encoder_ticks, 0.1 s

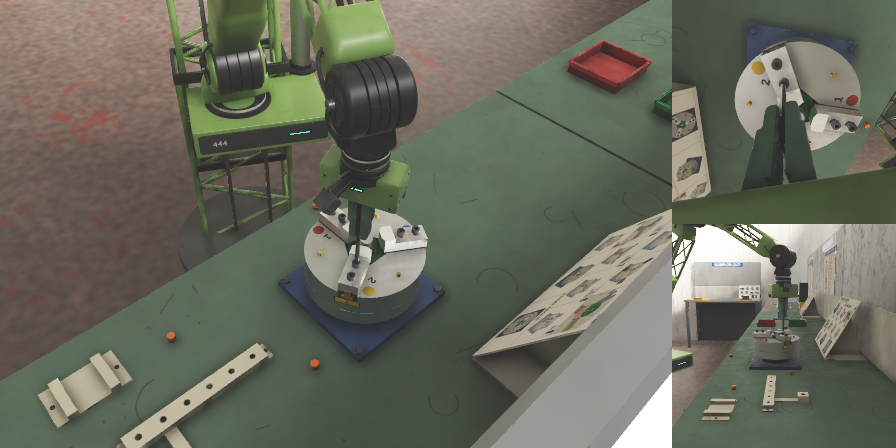R joints -7 27 94 0 58 45, 828 96 197, 0 0 -100, -62 -78 0, 5. Torso joints 567. Base. Camera 1393 -103 838, -67 19 -72, 25 97 2
1967,2358,3121,2049,2712,2565,5,567,0,0,2048

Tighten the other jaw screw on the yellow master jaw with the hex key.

1968,2357,3121,2050,2713,2334,0,567,0,0,2048
